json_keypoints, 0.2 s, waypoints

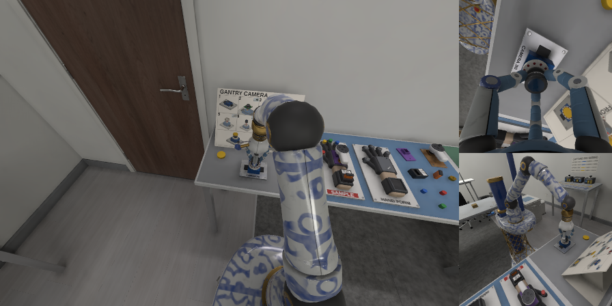R 543 125 83, 1 0 -100, 100 -9 1, 32, tips 0 -23 146, 21 12 146, -20 13 146. Base. Camera 17 164 727, 65 10 -76, 15 -99 0
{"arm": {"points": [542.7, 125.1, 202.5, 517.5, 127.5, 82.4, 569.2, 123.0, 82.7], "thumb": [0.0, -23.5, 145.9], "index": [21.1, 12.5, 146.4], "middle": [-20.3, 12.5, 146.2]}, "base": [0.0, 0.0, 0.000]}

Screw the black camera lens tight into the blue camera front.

{"arm": {"points": [543.1, 123.5, 201.3, 527.2, 133.9, 81.4, 558.1, 113.0, 81.3], "thumb": [0.0, -9.5, 140.0], "index": [2.1, 1.5, 137.1], "middle": [-2.8, 1.3, 137.1]}, "base": [0.1, 0.0, 0.000]}
